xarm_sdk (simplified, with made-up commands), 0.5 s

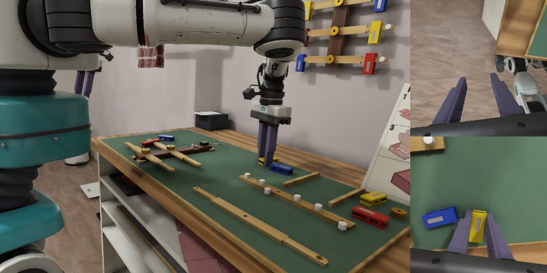R 555 -306 26, -1 1 -100, 46 89 0, 24. L 378 407 141, -24 -1 -97, 5 -100 0, 45. Base. Camera -180 -663 279, 76 61 -23, 63 -78 4
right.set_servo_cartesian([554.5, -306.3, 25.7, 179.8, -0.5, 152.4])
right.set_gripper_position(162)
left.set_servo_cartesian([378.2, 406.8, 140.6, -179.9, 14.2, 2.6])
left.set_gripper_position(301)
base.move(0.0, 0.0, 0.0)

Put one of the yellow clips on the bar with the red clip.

right.set_servo_cartesian([526.5, -295.0, 68.9, 179.9, -0.4, 154.1])
right.set_gripper_position(116)
base.move(0.2, 0.1, 0.0)
